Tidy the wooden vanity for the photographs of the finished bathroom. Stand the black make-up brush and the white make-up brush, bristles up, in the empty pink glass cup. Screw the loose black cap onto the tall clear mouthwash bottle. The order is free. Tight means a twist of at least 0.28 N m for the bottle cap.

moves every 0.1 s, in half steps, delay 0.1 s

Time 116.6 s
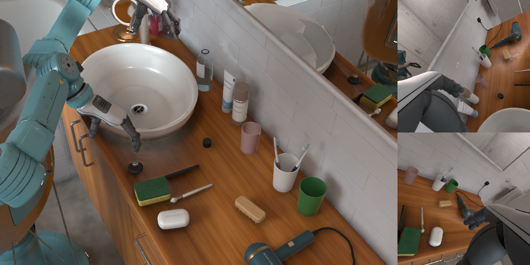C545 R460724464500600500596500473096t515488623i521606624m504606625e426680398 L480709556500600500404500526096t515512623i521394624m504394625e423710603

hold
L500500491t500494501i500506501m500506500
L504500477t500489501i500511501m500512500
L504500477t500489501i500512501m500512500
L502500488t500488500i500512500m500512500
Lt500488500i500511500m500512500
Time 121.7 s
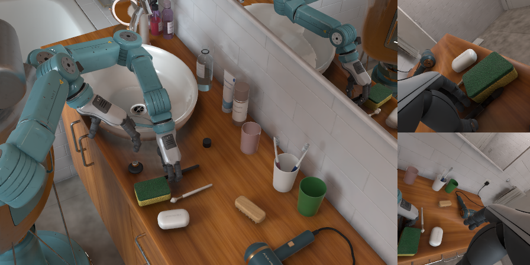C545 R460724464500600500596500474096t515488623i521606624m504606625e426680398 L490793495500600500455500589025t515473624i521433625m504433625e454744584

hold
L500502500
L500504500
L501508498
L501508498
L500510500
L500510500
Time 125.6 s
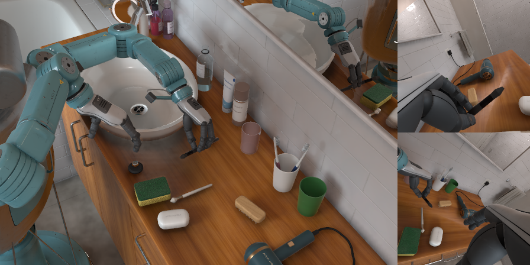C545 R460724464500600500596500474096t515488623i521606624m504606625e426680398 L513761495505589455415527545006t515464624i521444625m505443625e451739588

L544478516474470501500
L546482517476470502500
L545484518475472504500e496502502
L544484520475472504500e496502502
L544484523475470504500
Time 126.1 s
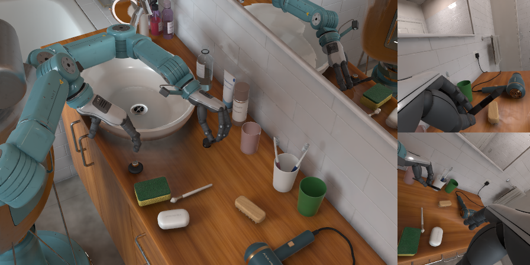C545 R460724464500600500596500474096t515488623i521606624m504606625e426680398 L526755499516577438406531514006t515464624i521444625m505443625e450740588

L544486523475470504500
L544488525475470504500
L543488526473470503500t503486496
L542488528473470503500
L541488530475470504500
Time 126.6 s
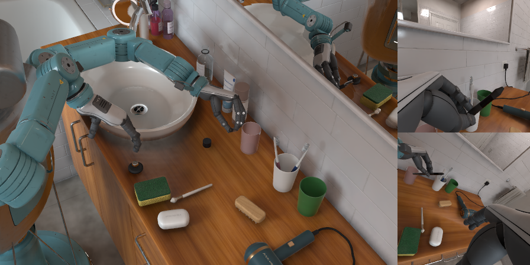C545 R460724464500600500596500474096t515488623i521606624m504606625e426680398 L538751506532561428406527481006t515464625i521444625m505443625e450745587

L541490530475470504500
L540492532475470504500
L539492533475470504500
L538492535475470504500
L536494534475470504500
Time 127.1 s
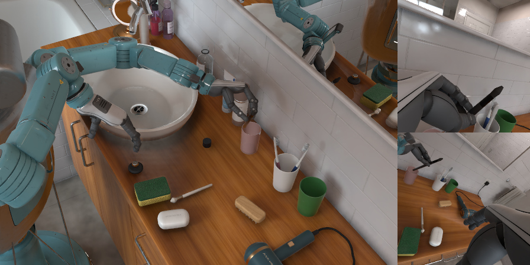C545 R460724464500600500596500474096t515488623i521606624m504606625e426680398 L549748514550546426414515451006t516464625i521444625m505443625e451751584

L535496536475470504500e506518485
L531498534475470504500
L526498531480474503500
L519500522485482503500
L511500513492490502500
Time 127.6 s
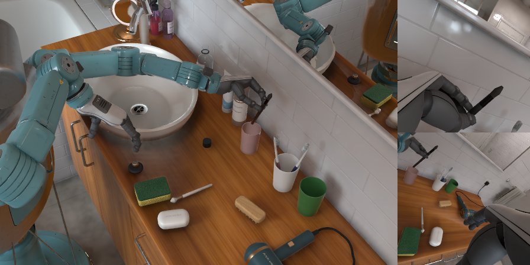C545 R460724464500600500596500474096t515488623i521606624m504606625e426680398 L557747523565533432428501431006t516464625i521444625m505443625e453755580

L502500504497496501500
hold
hold
L501502498
L499518497501500498500
L498538496
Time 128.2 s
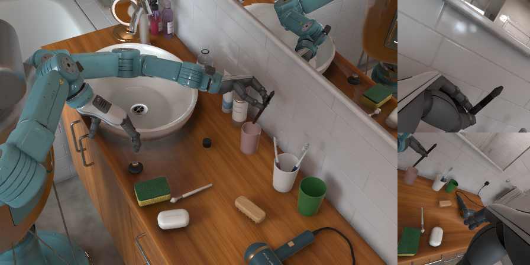C545 R460724464500600500596500474096t515488623i521606624m504606625e426680398 L558747523566533433429500430006t516464625i521444625m505443625e453756579

L494558499
L494574503e480528503
L494576506e480526503
L495568504e482526499
L496546502e488520498
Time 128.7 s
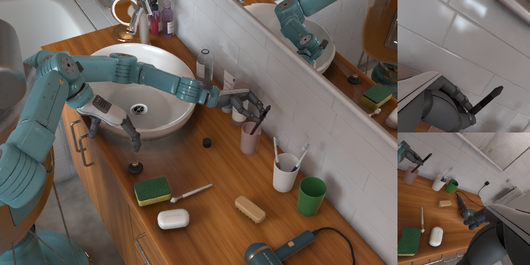C545 R460724464500600500596500474096t515488623i521606624m504606625e426680398 L556762523566533433429500430006t516464625i521444625m505443625e449762579

L499528502t501490497i500507498m500503499
L500512500t500497499i500502499m500501499
Lt500501500i500499500m500499500
Lt500501500m500499500
L500500500t500502500i500498500m500498500
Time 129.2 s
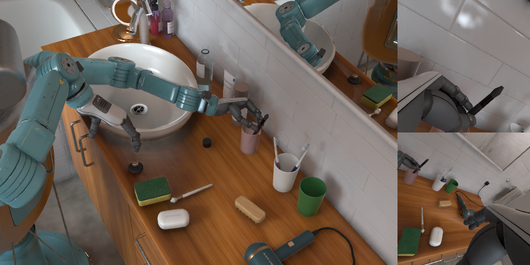C545 R460724464500600500596500474096t515488623i521606624m504606625e426680398 L556769524567533433429500430009t515466625i521442626m505442625e447765579

Lt500502500i500498500m500497500
Lt500506500i500494500m500494500
Li500494500
hold
hold
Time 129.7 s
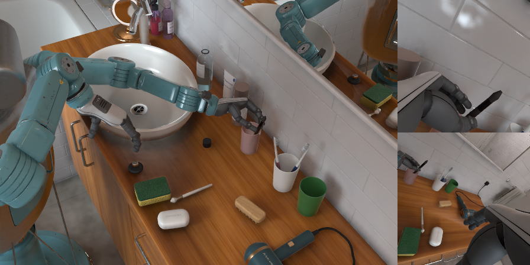C545 R460724464500600500596500474096t515488623i521606624m504606625e426680398 L556769524566533433429500430020t515471625i521436626m504436625e447765579

hold
hold
hold
hold
L476480505
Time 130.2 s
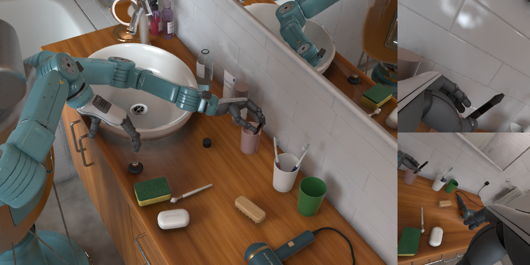C545 R460724464500600500596500474096t515488623i521606624m504606625e426680398 L556769524566533433429500430022t515472625i521435626m504435625e447765579

L452462507t500501500i500498500m500498501
L435454498505508498500
L432462482513516498500m500498500
L446480474520522497500e481460538
L461498471523526497500e490462526
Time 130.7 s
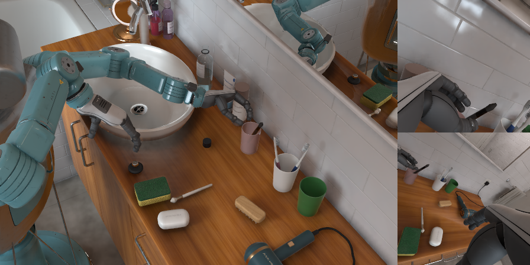C545 R460724464500600500596500474096t515488623i521606624m504606625e426680398 L544761523563535431425504434024t515472625i521433626m504433626e442759587

L471508470523528497500
L476512470524528498500
L476512470525528496500
L477510471525528496500
L476512470525530496500
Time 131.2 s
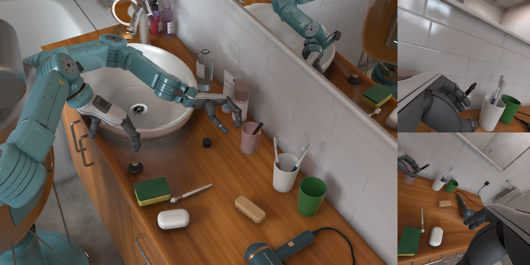C545 R460724464500600500596500473096t515488623i521606624m504606625e426680398 L534764514546551427411520459025t515473625i521433626m504433625e441751592

L476512470525530496500
L476512470524528498500
L477510468524528498500
L477510468524528498500
L477512468525528496500
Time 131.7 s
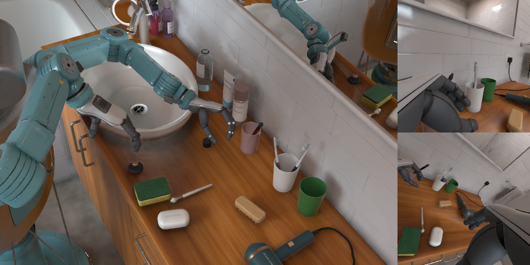C545 R460724464500600500596500474096t515488623i521606624m504606625e426680398 L527767506528566430405529489025t515473625i521433626m504433625e443746592

L476512470525528496500
L475512467524528498500
L475512467524528498500
L475512467525530496500
L475512467525530496500
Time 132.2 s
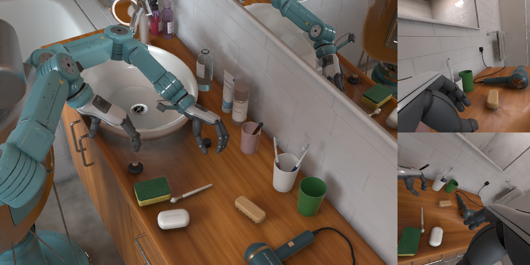C545 R460724464500600500596500474096t515488623i521606624m504606625e426680398 L521771499516579440406531517025t515473625i521433626m504433625e447744590

L475512467525528496500
L475512467525528496500
L476512466524528498500
L476514466524528498500
L473514466525528496500e529492473
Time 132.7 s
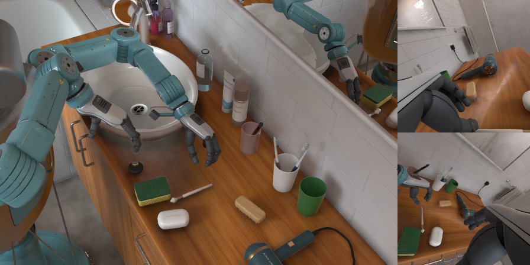C545 R460724464500600500596500474096t515488623i521606624m504606625e426680398 L513775490504591459417526549025t515473625i521433626m504433625e454743583

L473512466525528496500
L473512466525528496500
L474512465524528498500
L475514467524528498500
L473514466525528496500
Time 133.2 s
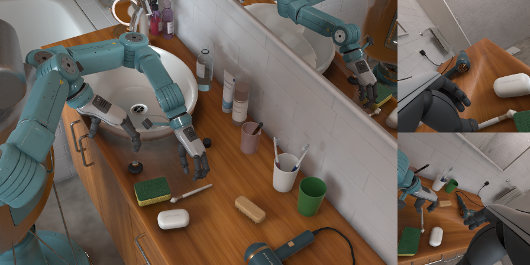C545 R460724464500600500596500474096t515488623i521606624m504606625e426680398 L506779482499598481434514574025t515473625i521433626m504433625e462741574

L473512466525528496500
L477510471522524498500
L483510477514518499500
L491506488508510498500
hold
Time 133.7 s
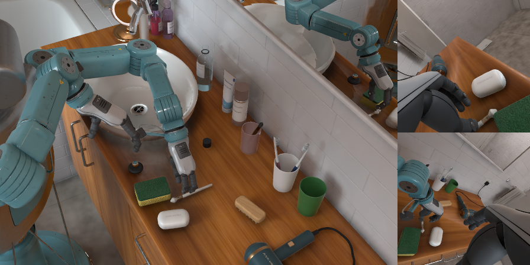C545 R460724464500600500596500474096t515488623i521606624m504606625e426680398 L500782475499600498450501587025t515473625i521433626m504433625e467741566

hold
L500500500
hold
L500510500
L500530500499498502500
L500546500
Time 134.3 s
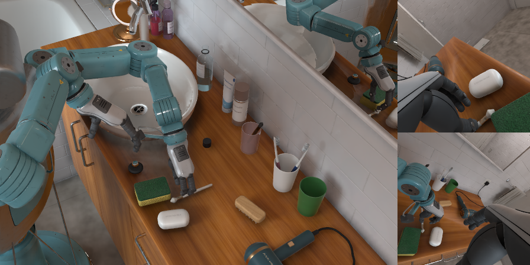C545 R460724464500600500596500474096t515488623i521606624m504606625e426680398 L500783475500600500451500587025t515473625i521433626m504433625e468741565

L500552500
L500546500
L500530500
L500514500
L500506500
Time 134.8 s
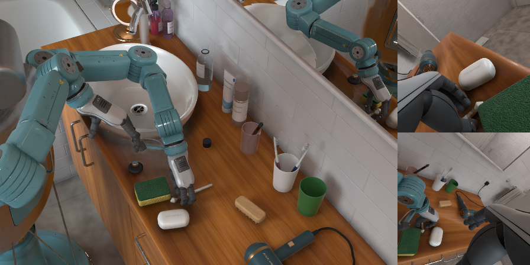C545 R460724464500600500596500474096t515488623i521606624m504606625e426680398 L500794475500600499451500587025t515473625i521433626m504433625e466746565

Le502494501
Lt500496500i500504500m500503500
Lt500494500i500506500m500505500
Lt500493500i500506500
Lt500492499i500506500m500505500
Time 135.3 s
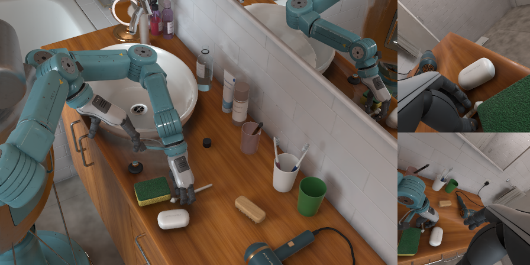C545 R460724464500600500596500474096t515488623i521606624m504606625e426680398 L500794475499600500451500587018t515471625i521438626m504437625e467745565

Lt500492499i500506500m500505500
Lt500492499i500506500m500505500
Li500507499m500505500
L500504500t500494500i500507500m500505500
Lt500500499i500502499m500505500
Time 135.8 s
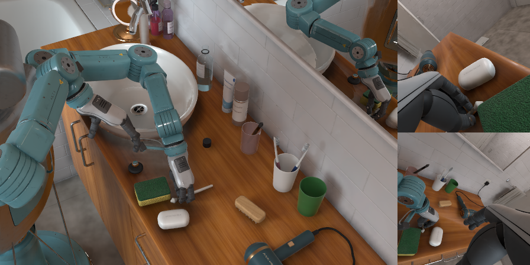C545 R460724464500600500596500474096t515488623i521606624m504606625e426680398 L500794475499600499451500587006t515465625i522445626m504443626e467745565

Lt501494498i499504498m500501499
Lt501489496i499507497m500502498
Lt502484495i499510497m500502498
L500498500m500503498
L502472501497498501500i499510496
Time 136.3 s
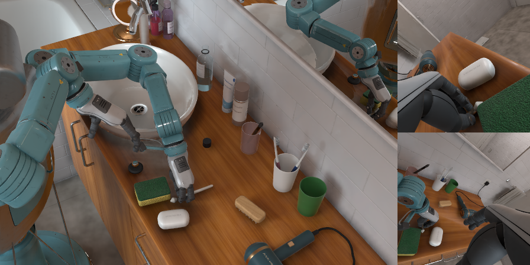C545 R460724464500600500596500474096t515488623i521606624m504606625e426680398 L500794475499600500451500587004t515464624i521446626m504444625e467745565

L506440501495494502500m500504498
L518424505487484502500
L527426509480476503500
L535434511475472504500
L535442511473472503500
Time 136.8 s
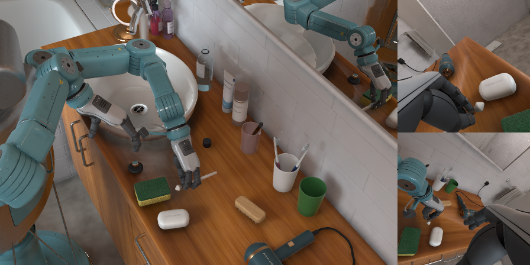C545 R460724464500600500596500474096t515488623i521606624m504606625e426680398 L505777476498599486438510578004t514464624i521445626m504443625e466741569

L536448513473472503500
L537452516473472503500
L538458519475470504500
L538462519475470504500e486494520
L537466521473472503500
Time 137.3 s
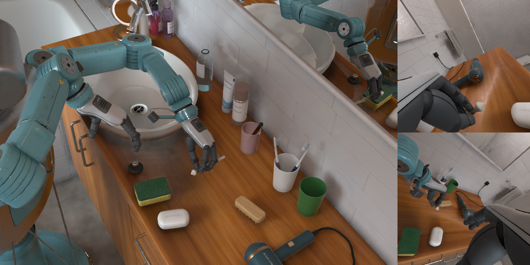C545 R460724464500600500596500474096t515488623i521606624m504606625e426680398 L515764479502593462419524554004t514464624i521445626m504443625e462740575

L537468523473472503500
L536476525473472503500
L538478526473472503500
L537480528475472504500
L538480531475470504500
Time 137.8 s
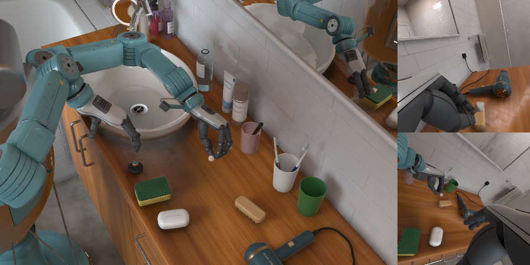C545 R460724464500600500596500474096t515488623i521606624m504606625e426680398 L525757485512581443408531525004t514464624i521445626m504443625e458741579

L537484532475470504500
L536486534473472503500
L538486535473472503500
L537486537473470503500
L536486539475470504500
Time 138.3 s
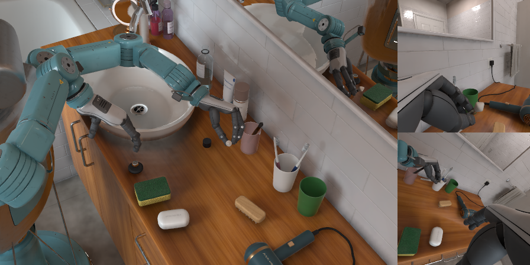C545 R460724464500600500596500474096t515488623i521606624m504606625e426680398 L536752494526566429405530492004t514464624i521445626m504443625e455745582

L535488540475472504500
L533488539473472503500
L532490541473470503500e494514503
L533492544475470504500
L532492546475472504500
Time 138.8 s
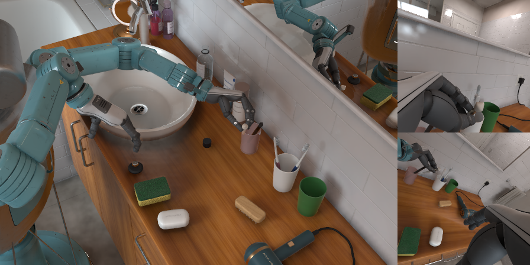C545 R460724464500600500596500474096t515488623i521606624m504606625e426680398 L545748505544550425410521462004t514464624i521445626m504443625e453749583

L529492546473472503500
L526494547473470503500
L526496547475470504500
L526496547476472502500
L521498540478476502500
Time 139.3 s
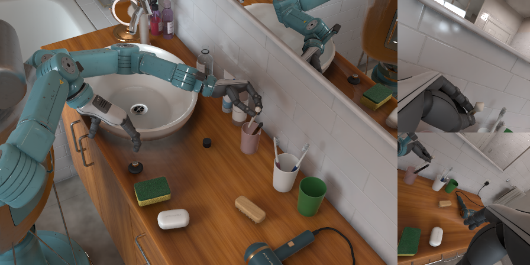C545 R460724464500600500596500474096t515488623i521606624m504606625e426680398 L552746516560535428421507439004t514464624i521445626m504443625e452753582

L517500530483480502500
L509500517
L503500506497496501500
hold
hold
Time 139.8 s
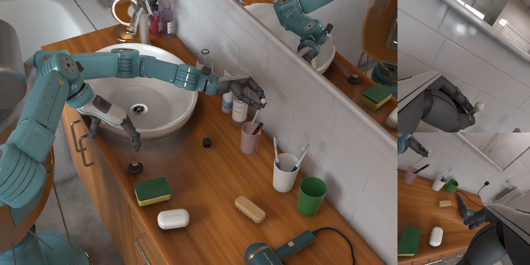C545 R460724464500600500596500474096t515488623i521606624m504606625e426680398 L555746522568528432429500429004t514464624i521445626m504443625e452756580

hold
L493512496
L485526494502500501500e489504507
L484544496
L489556499
L493566501500502500500
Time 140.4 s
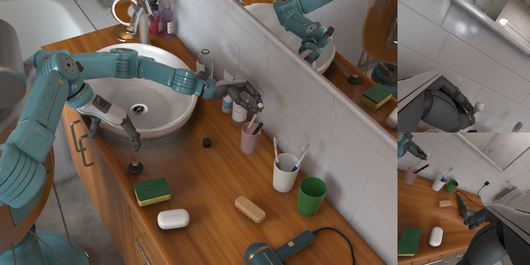C545 R460724464500600500596500474096t515488623i521606624m504606625e426680398 L553752521567529432429500429004t514464624i521445626m504443625e449759581

L495566504
L495558504
L496548502e489516499
L499534502
L499522502t502489497i500507498m500503499
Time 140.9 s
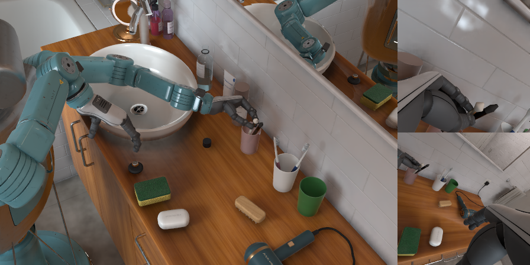C545 R460724464500600500596500474096t515488623i521606624m504606625e426680398 L552767522567529432429500430004t514464624i521445626m504443625e445765581

L500512500t501496499i500502499m500501499
Lt500501500i500499500m500499500
Lt500502500m500499500
Lt500502500i500499500m500498500
Lt500502500i500498500m500497500
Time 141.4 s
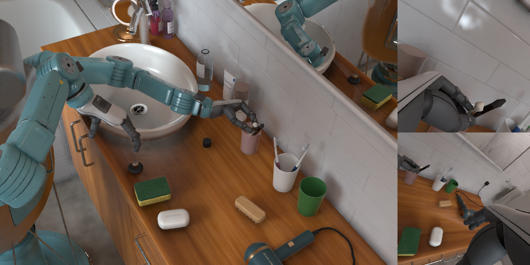C545 R460724464500600500596500474096t515488623i521606624m504606625e426680398 L552770522567529432429500430008t514466625i521444626m504442625e445765581

Lt500505500i500493500m500494500
Lt501506499i500491499m500492500
Lm500493500
Lt501502500m500497500
hold
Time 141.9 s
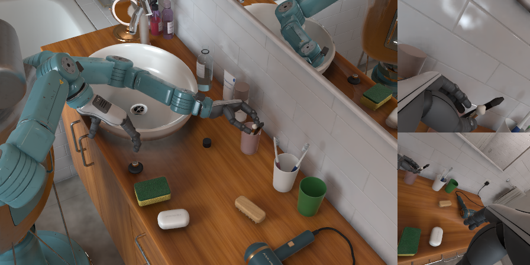C545 R460724464500600500596500474096t515488623i521606624m504606625e426680398 L552769522567529432429500430021t515471624i521436625m504434625e445765581

Lm500501500
hold
hold
L475478504
L450456511502500501500t500503500i500497500m500497500
L436438519508504502500t500509500i500492500m500492500
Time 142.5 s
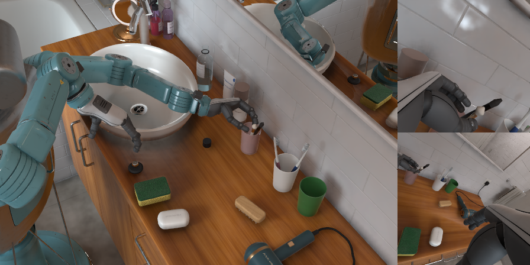C545 R460724464500600500596500474096t515488623i521606624m504606625e426680398 L548766523567529432429500430022t515472625i521434625m504434625e444765582

L435432525514508503500t500510500i500491500m500491500
L452438540524514507500
L473448551532518509500
L484454560534520510500
L486460561534520510500
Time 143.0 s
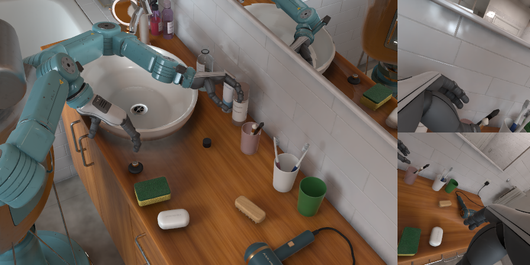C545 R460724464500600500596500474096t515488623i521606624m504606625e426680398 L536752532558546433422509439041t515482625i521425625m504425625e436744597

L485466563534520510500
L486472561532518509500
L485478558533518507500
L485482558535520508500
L485488558534520510500
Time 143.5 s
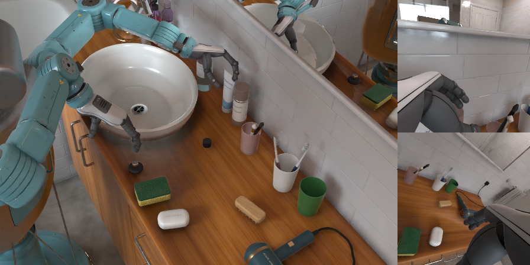C545 R460724464500600500596500474096t515488623i521606624m504606625e426680398 L531745551541571443411519459042t515482625i521425625m504425625e426723604

L485492558534520510500
L486496557534520510500
L486498557535520508500
L486498557535520508500
L485498558535518508500
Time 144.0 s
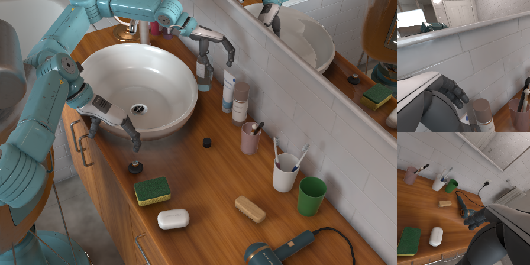C545 R460724464500600500596500474096t515488623i521606624m504606625e426680398 L527744567526589462404521482042t515482625i521425625m504425625e423718604

L484498557534518510500
L485498556534520510500
L487498555535520508500
L486500557535520508500
L484500557535518508500
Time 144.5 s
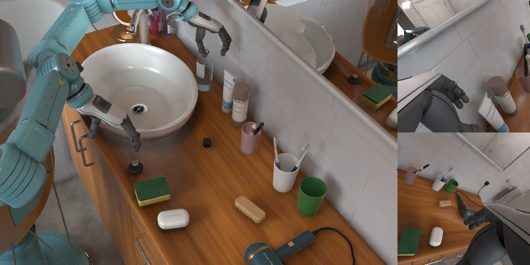C545 R460724464500600500596500474096t515488623i521606624m504606625e426680398 L523744581515598484401516502042t515482625i521425625m504425625e423718604

L485500556534518510500
L485500556535518511500
L486500554534518510500
L488500546528516507500
L489500535522512506500
